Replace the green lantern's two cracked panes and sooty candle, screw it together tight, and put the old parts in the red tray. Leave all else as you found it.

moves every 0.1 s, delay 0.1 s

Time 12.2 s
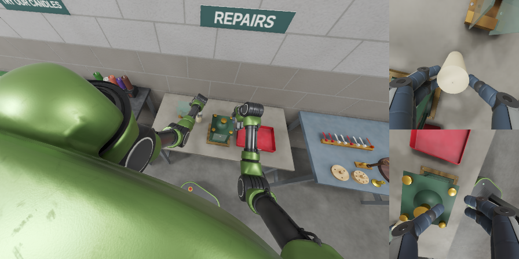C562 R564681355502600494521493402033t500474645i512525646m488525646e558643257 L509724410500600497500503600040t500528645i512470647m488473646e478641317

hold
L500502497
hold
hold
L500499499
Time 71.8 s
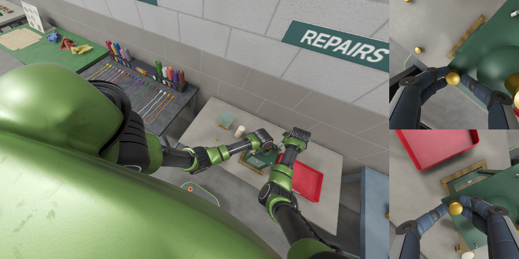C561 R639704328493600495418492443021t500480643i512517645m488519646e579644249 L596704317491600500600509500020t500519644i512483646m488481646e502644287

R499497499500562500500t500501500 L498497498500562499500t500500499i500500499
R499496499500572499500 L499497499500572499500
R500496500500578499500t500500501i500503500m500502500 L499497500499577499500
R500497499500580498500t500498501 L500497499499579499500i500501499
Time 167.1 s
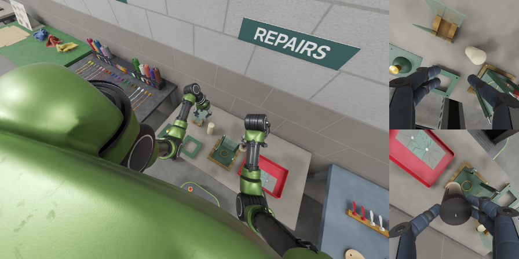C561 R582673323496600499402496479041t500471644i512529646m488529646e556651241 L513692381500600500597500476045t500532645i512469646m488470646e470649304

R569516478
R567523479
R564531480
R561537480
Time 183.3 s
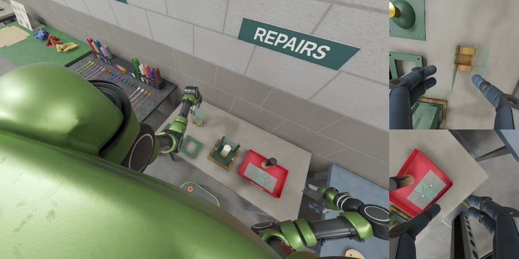C561 R643683251500600500527500404046t500468646i512531646m488531647e568654215 L501706405495599491554510584060t500539646i512462646m488462646e471646311

L498511498502500499500t500498500i500501501m500501501
L497521496504499498500t500495500i500505501m500505501
L496529495504499498500i500505500m500505500
L496529496504499498500t500495500i500505500m500505500
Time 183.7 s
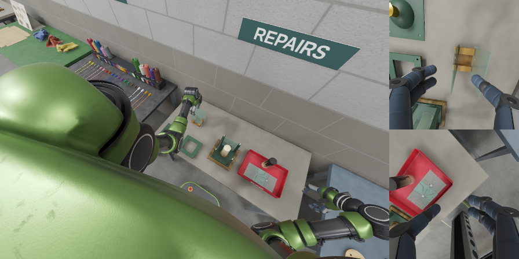C561 R643683251500600500527500404046t500468646i512531646m488531647e568654215 L501708404495600493553509584057t500538646i512463647m488463647e470646310

L497525498t500495500i500505500m500505500
L498521498t500494500i500505500m500505500
L499514499t500494500i500505500m500505500
Lt500494500i500505500m500505500
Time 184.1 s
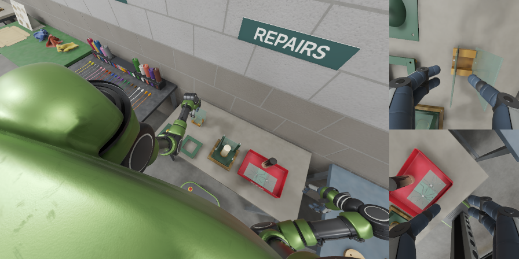C561 R643683251500600500527500404046t500468646i512531646m488531647e568654216 L500716404497600496553505585045t500532646i512470647m488469647e470647309

Lt500494500i500505500m500505500
Lt500494500i500505500m500505500
Lt500494500i500505500m500505500
Lt500494500i500505500m500505500
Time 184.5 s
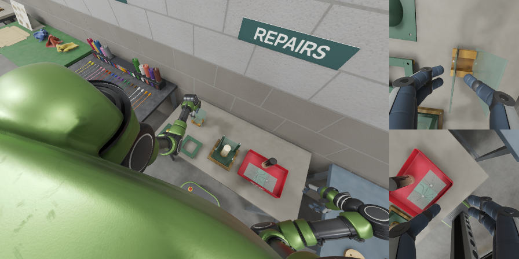C561 R643683251500600500527500404046t500468646i512531646m488531647e568654215 L500718404497600496553505585031t500524646i512476647m488476647e470647309

Lt500494500i500505500m500505500
Lt500494500i500505500m500505500
Lt500494500i500505500m500505500
Lt500494500i500505500m500505500
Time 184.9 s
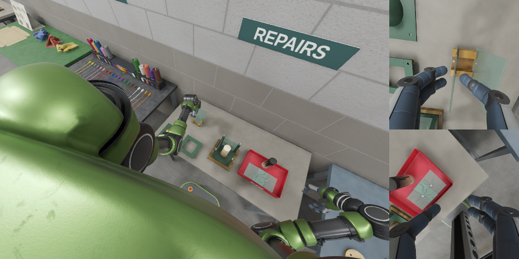C561 R643683251500600500527500404046t500468646i512531646m488531647e568654216 L500718404497600496553505585019t500517646i512481647m488481647e470647309

Lt500494500i500505500m500505500
Lt500494500i500505500m500505500
Lt500494500i500505500m500505500
Lt500495500i500505500m500505500
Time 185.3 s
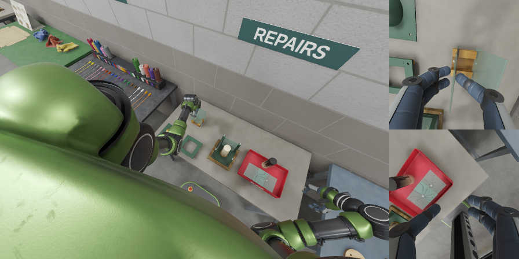C561 R643683251500600500527500404046t500468646i512531646m488531647e568654215 L500718404497600496553505585007t500510646i512486647m488486647e470647309

Li500506500m500506500
Li500503500m500501500
L499500499t500484492i500511495m500511495
Lt500470480i500521488m500522488
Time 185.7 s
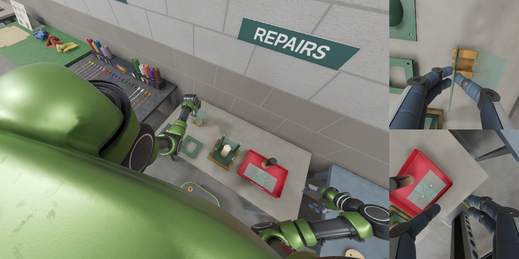C561 R643683251500600500527500404046t500468646i512531646m488531647e568654216 L500718404497600496553505585000t500507647i512490648m488490647e470647309

Lt500463470i500530481m500530481
hold
Lt500465473i500530482m500531482
L500496499
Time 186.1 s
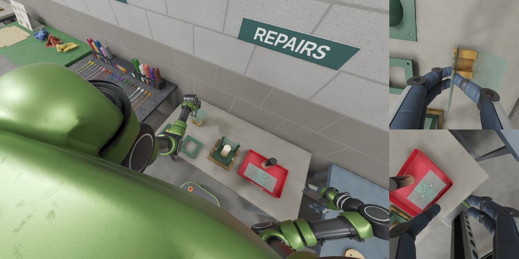C561 R643683251500600500527500404046t500468646i512531646m488531647e568654215 L500719404497600496553505585000t500504644i512491646m488491646e470647308

L499486499
L499473498
L500464497500503500500
L502459496500507500500
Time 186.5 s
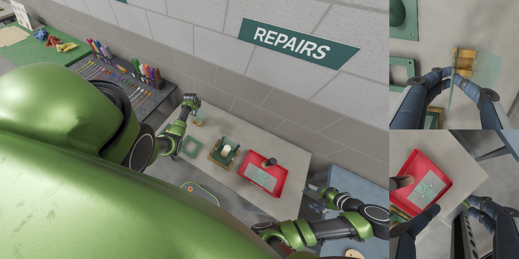C561 R643683251500600500527500404046t500468646i512531646m488531647e568654215 L500715403497600496553505585000t500504644i512491646m488491646e470648308

L505458495499513500500
L508458494499518501500
L510458493499522501500
L511458492499525501500
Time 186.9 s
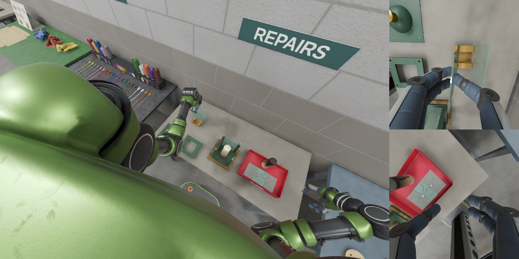C561 R643683251500600500527500404046t500468646i512531646m488531647e568654216 L501702402496600496563506577000t500504644i512491646m488491646e469648307

L513459491499526501500
L514461490499526501500
L516464488499526501500
L518466487499525501500
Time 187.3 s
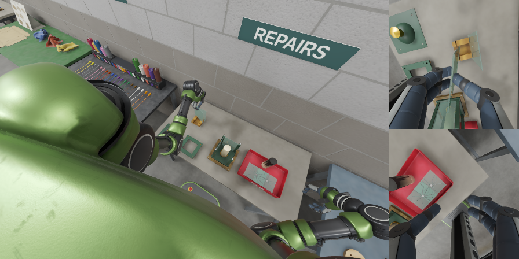C561 R643683251500600500527500404046t500468646i512531646m488531647e568654215 L505690400494600497581507558000t500504644i512491646m488491646e470647309

L521469485499525500500
L524472483499525500500t500466474i500531481m500531481
L526476481499526501500
L529478479499526501500
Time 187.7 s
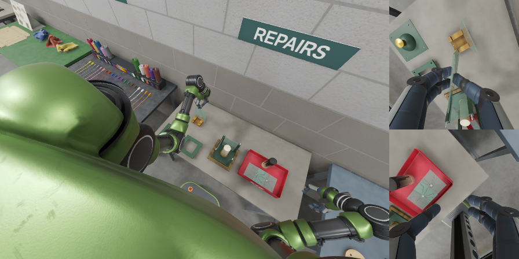C561 R643683251500600500527500404046t500468646i512531646m488531647e568654215 L512681396492600498594508534000t500504644i512491646m488491646e473646311

L530480478499526501500
L531482477499525501500
L530484478499524501500
L527486480499521501500
